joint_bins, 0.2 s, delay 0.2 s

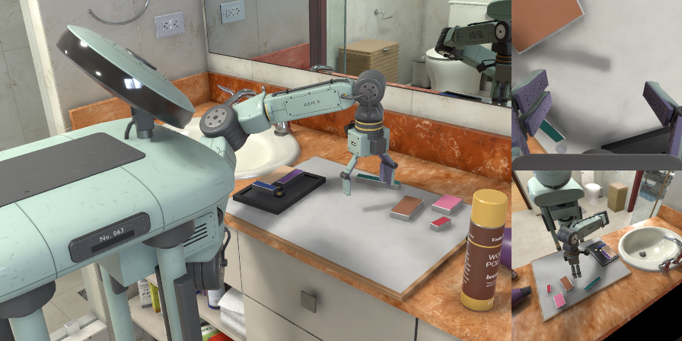R joints -45 117 72 94 -119 -104 47, 686 -71 67, 0 0 -100, -97 25 0, 105. Torso joints 561. Base. Camera -269 -825 673, 57 71 -42, 76 -65 -6

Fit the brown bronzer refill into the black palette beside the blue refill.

148 124 134 113 136 126 96 222 129 128 128 128
